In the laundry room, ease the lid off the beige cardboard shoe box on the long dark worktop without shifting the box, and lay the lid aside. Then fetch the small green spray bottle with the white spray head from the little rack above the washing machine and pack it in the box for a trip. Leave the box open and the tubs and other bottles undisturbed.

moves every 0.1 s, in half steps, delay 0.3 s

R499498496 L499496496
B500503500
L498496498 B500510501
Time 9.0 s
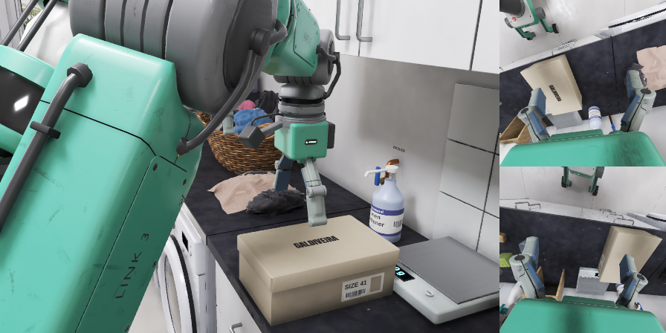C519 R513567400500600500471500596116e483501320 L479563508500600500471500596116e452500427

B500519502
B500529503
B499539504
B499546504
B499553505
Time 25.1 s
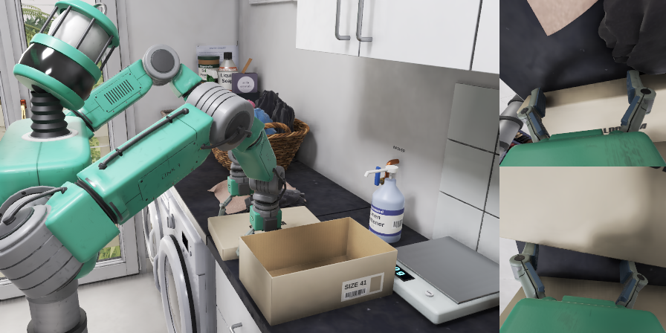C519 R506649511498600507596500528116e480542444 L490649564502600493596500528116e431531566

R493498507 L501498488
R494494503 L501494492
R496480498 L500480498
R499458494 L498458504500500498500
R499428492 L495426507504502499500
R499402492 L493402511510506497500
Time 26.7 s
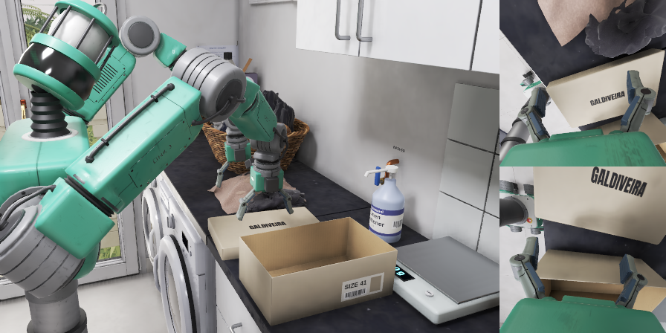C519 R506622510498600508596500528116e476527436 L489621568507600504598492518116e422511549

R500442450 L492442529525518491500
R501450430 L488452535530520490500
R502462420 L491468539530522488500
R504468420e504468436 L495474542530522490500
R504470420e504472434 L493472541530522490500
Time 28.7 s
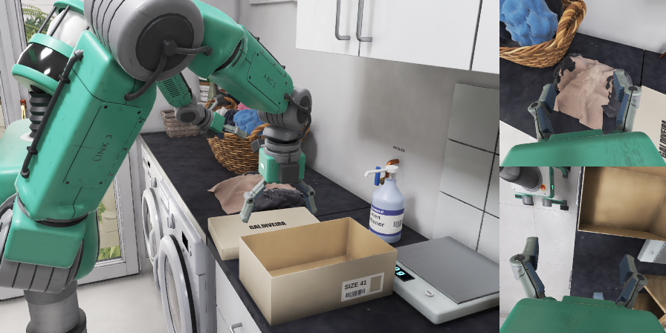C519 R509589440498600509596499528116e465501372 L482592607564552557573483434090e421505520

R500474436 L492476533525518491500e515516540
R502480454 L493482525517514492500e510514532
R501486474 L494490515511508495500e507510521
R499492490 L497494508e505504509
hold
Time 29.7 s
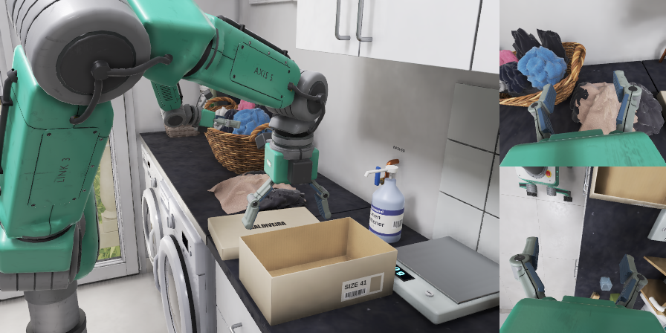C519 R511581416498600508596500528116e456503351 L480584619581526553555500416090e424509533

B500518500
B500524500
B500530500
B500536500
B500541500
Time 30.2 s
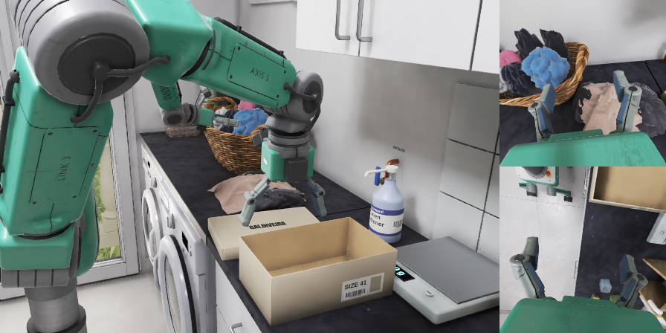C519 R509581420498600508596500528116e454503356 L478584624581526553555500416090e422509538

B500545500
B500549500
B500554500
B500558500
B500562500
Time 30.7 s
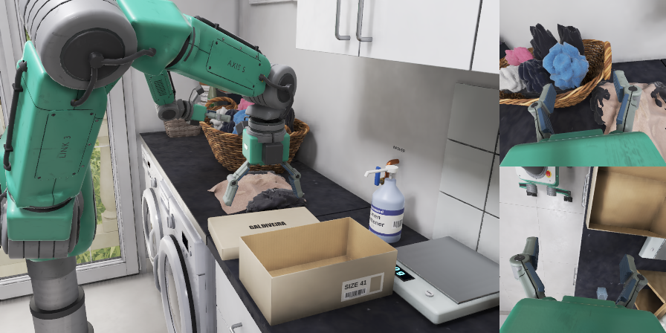C519 R501581441498600508596500528116e447503375 L470584645581526553555500416090e415509558

B500565501
B500568501
B500570500
B500572500
B500573500
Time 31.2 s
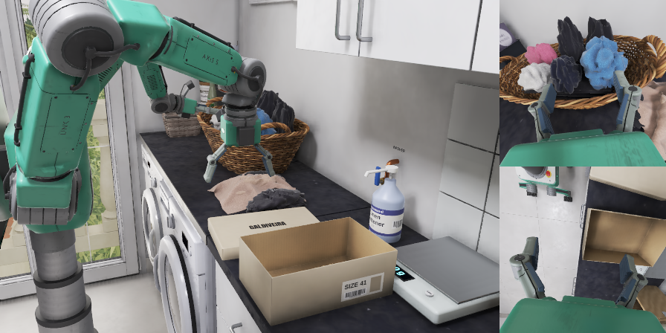C519 R489581472498600508596500528116e435503405 L457584676581526553555500416090e403509587

B500573500
B500574500
B500573500
B500572500
B500571500
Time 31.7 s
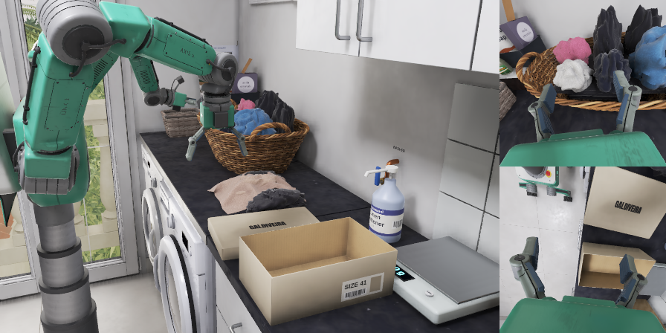C519 R474581509498600508596500528116e421503441 L443584713581526553555500416090e389509624

B500569500
B500567500
B500564501
B500561501
B500557500
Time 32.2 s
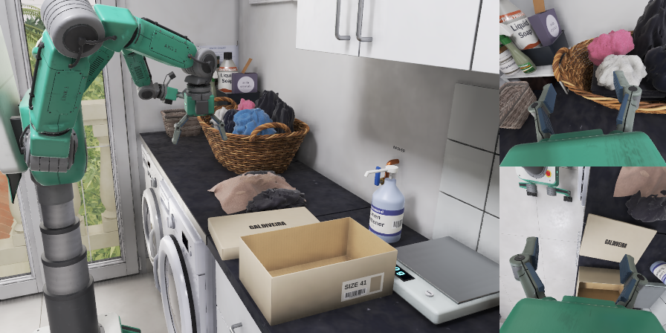C519 R460581546498600508596500528116e407503478 L429584749581526553555499416090e375509659

B500553500
R499498494 B500548500
B500543500
B500538500
B500533500
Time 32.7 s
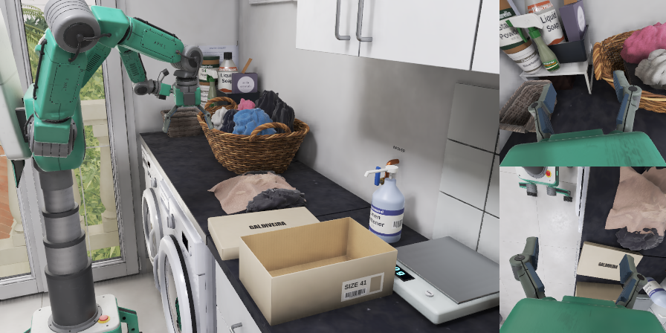C519 R449580576498600508596500529116e395503508 L417585779581526553555499416090e363509690

L499494494 B500527500
B500521500
B500515500
B500509500
hold
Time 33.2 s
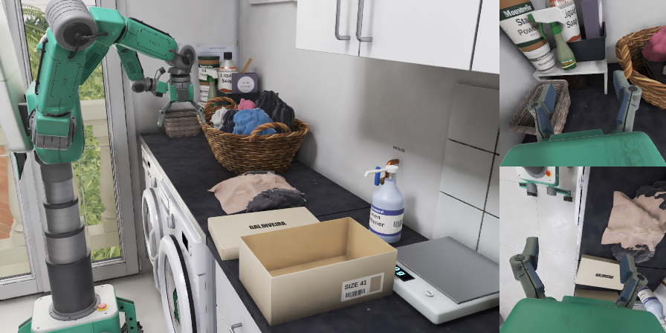C519 R442580593498600508596500529116e388503526 L410585796581526553555499416090e356508708

hold
L500496496
L507500509
L515506526
L528514548500498500500
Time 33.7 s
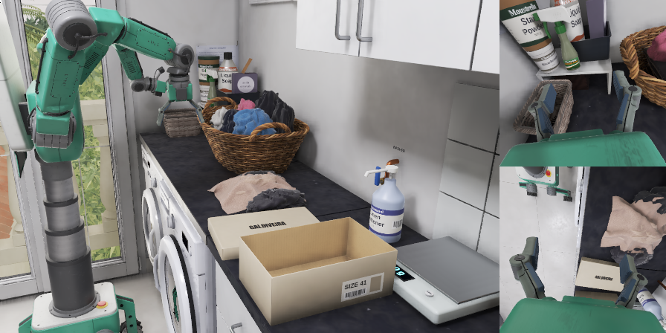C519 R441581595498600508596500529116e386503530 L409584799581526553555499416090e354508712

L542518566
L551522575500498500500e527544560
L553524579500496500500e526550564
L551522575e525552560
L546518568e521552555
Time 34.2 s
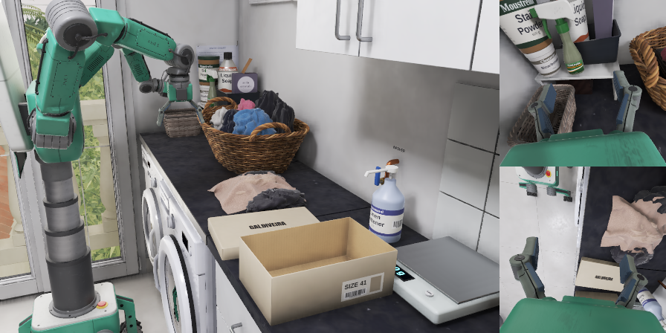C519 R441581595498600508596500529116e386503530 L417588810580526554556500417090e358514720

L534512551502498498500e515542540
L520506531
L508500513
hold
L498496498
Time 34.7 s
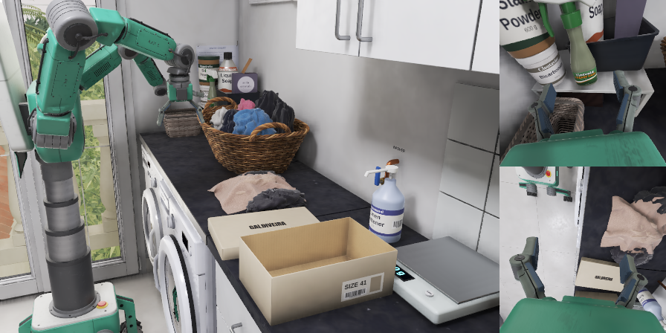C519 R441581595498600508596500529116e386503530 L430594828579526555557500418090e363526735

hold
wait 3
L499496496
hold
hold
hold
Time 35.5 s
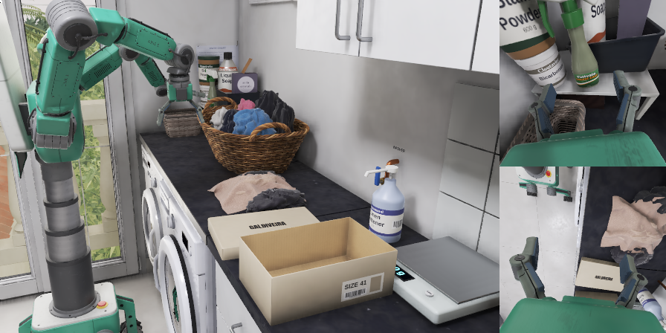C519 R441581595498600508596500529116e386503530 L431594829579525556557500418090e364527736

L509500505
L523504513
L535510523
L545514530
L543514530
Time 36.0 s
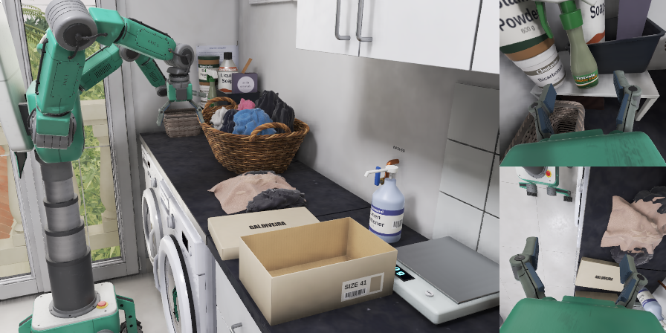C519 R441580595498600508596500529116e386503530 L432594829579525556557500418090e364528736

L537510525
L531506522
L528504520500500500500
L520504515
L513502510
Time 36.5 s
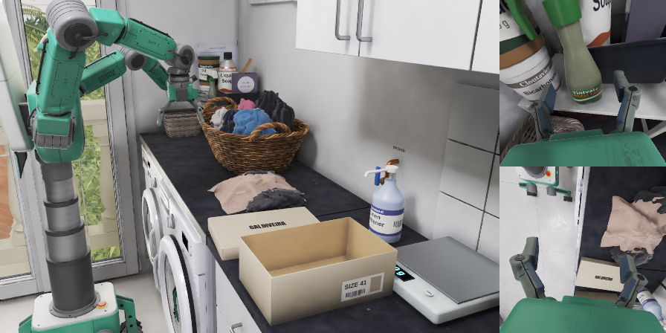C519 R441581595498600508596500529116e386503530 L444598837579526556557500418090e367538742

L506498503
hold
hold
L498496498500500500460
L498496498500500500460
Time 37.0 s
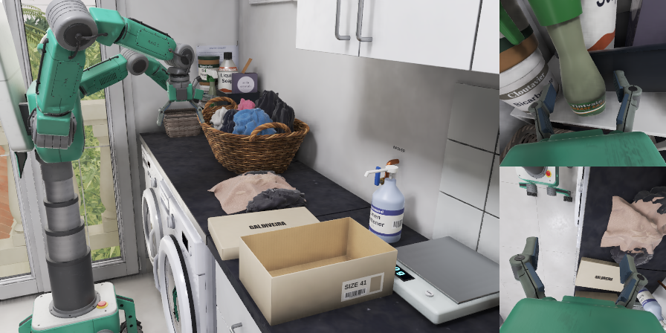C519 R441581595498600508596500529116e386503530 L448600840579526556557500418090e368544746

L498496498500500500460
hold
hold
L498496498500500500465
hold
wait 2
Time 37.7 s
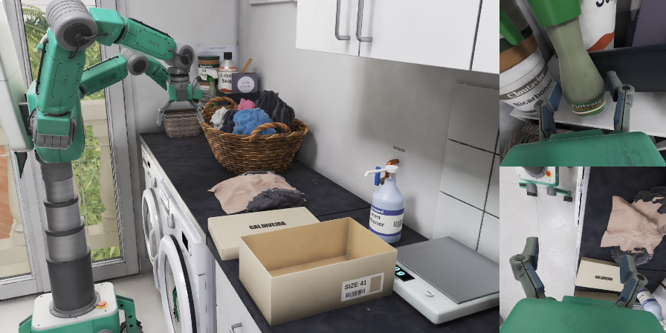C519 R441581595498600508596500529116e386503530 L448600840579526555557500418060e368544746

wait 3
L494492497
L491484493e494488501
L480472485
L467458476
L448456461
L434458449
L423462442e477436455
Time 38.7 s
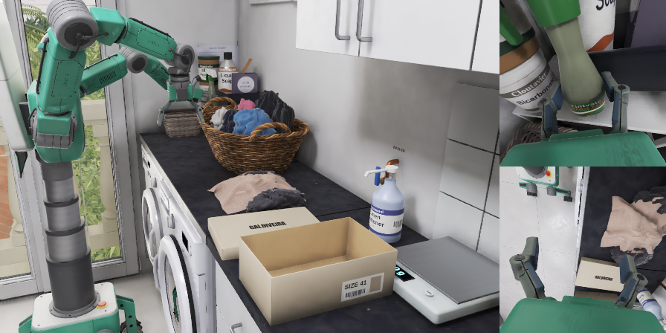C519 R441581595498600508596500529116e386503530 L447598839579526556558500418060e367540745

L421462438e473438454
L428462430e474442446
L437462424e477446439
L444462416e476450431
L450462413e475456426
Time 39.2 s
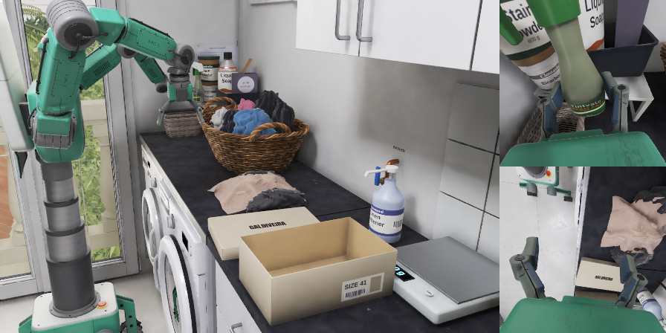C519 R441581595498600508596500529116e386503530 L429589826579526556558500418060e362523733

L454464414e475462426
L459466422e474466430
L469472442e480478447
L480482463e488488466
L490490483e494494485
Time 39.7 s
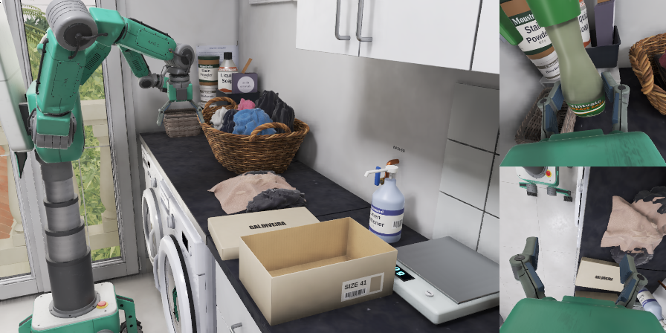C519 R441581595498600508596500529116e386503530 L415580804579526556558500418060e355509713

hold
hold
hold
hold
hold
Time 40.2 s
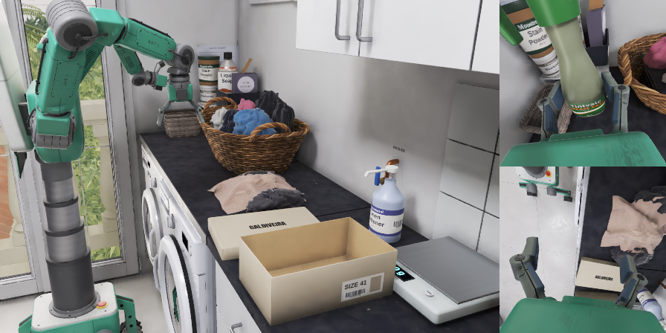C519 R441581595498600508596500529116e386503530 L410577795579526556558500418060e351505704

hold
B500496500
B500489500
B500483500
B500477500
B501472500
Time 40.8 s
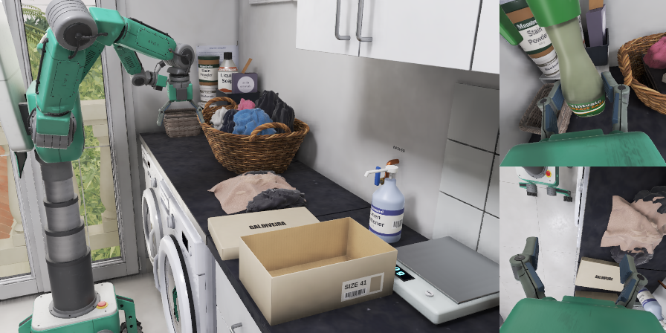C519 R441580595498600508596500529116e386503530 L410577795579526555557500418060e351505704

B501467500
B501463500
B500458500
B500453500
B501449500
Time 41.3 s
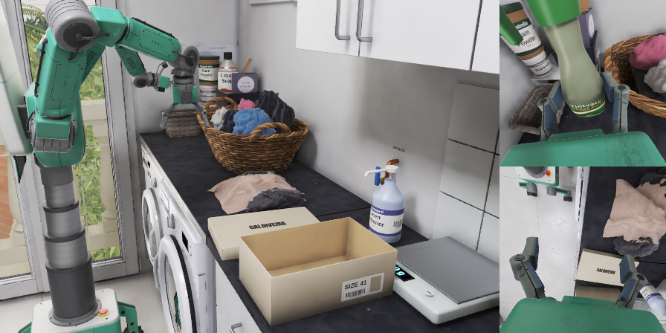C519 R447581581498600508596500529116e391504517 L416577781579526555557500418060e356505691

B501445500
B501442500
B501439500
B501435500
B501432500
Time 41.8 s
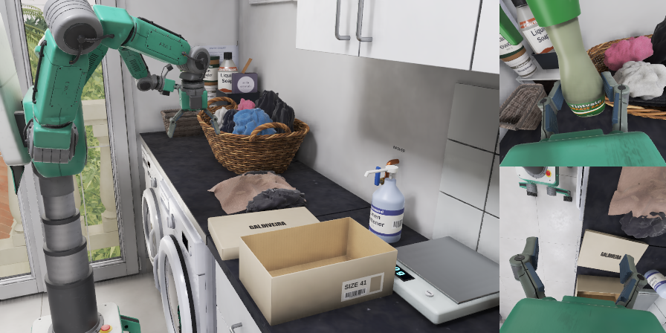C519 R457580556498600508596500529116e401503493 L426577756579526555557500418060e366505667

B501430500
B501428500
B501427500
B501427500
B501426500
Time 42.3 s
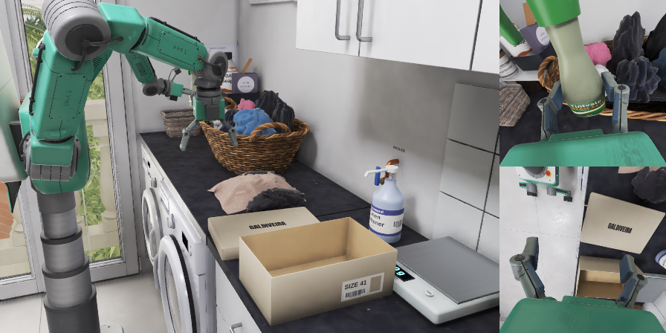C519 R471580522498600508596500529116e415503460 L440577722579526555557500418060e379505634

B501426500
B501427500
B501427500
B501428500
B501430500
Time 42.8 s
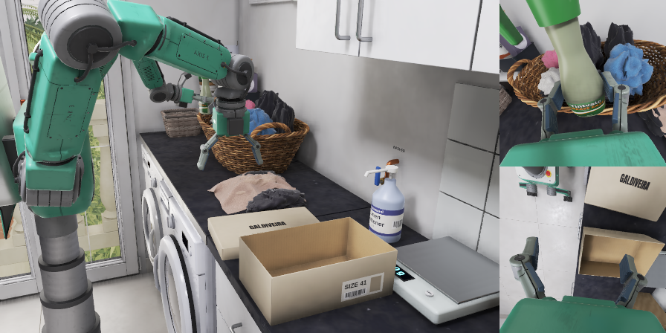C519 R486581484498600508596500529116e430503423 L455577685579526555557500418060e395505598

B501432499
B501435499
B501437500
B501441500
B501444500
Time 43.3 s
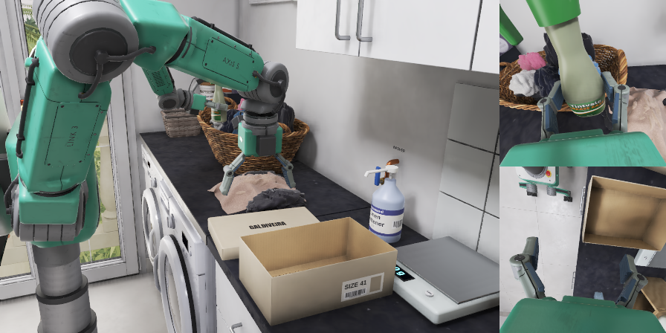C519 R501581448498600508596500528116e444503387 L470577649579526555557500418060e409505562

B500449500
B500453500
B501457500
B501461500
B501466500
